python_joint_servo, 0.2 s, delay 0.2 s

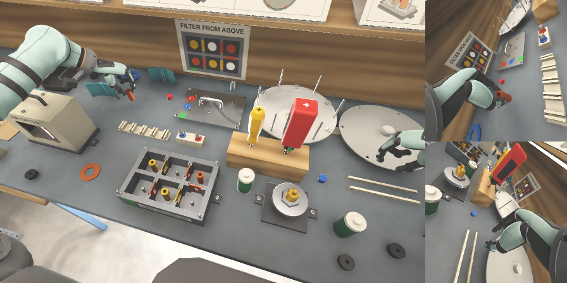R joints 53 85 -46 113 121 -61 -11, 457 -256 955, 0 0 -100, 46 89 0, 12, tips 12 22 105, 13 57 106, 6 36 62. L joints 37 73 -18 78 126 -77 -26, 541 424 942, 7 -7 -100, -68 73 -10, 5, tips 13 -26 104, 13 -50 105, 5 -37 53. Torso joints 234. Base. Head 17 46. Camera 140 24 1349, 56 20 -80, 28 -96 -4
right.servo_j([0.917, 1.476, -0.804, 1.980, 2.111, -1.060, -0.194])
right.gripper.move(0.012)
right.move_thumb(0.012, 0.022, 0.105)
right.move_index(0.013, 0.057, 0.106)
right.move_middle(0.006, 0.036, 0.062)
left.servo_j([0.637, 1.272, -0.311, 1.364, 2.207, -1.349, -0.449])
left.gripper.move(0.005)
left.move_thumb(0.013, -0.026, 0.104)
left.move_index(0.013, -0.050, 0.105)
left.move_middle(0.005, -0.037, 0.053)
torso.move(0.234)
base.move(0.000, 0.000, 0.000)
head.move(0.291, 0.801)

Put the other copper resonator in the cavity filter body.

right.move_index(0.013, 0.057, 0.105)
left.servo_j([0.537, 1.374, -0.262, 1.590, 2.391, -1.495, -0.506])
left.gripper.move(0.000)
left.move_thumb(0.014, -0.037, 0.101)
left.move_index(0.015, -0.040, 0.102)
head.move(0.293, 0.801)
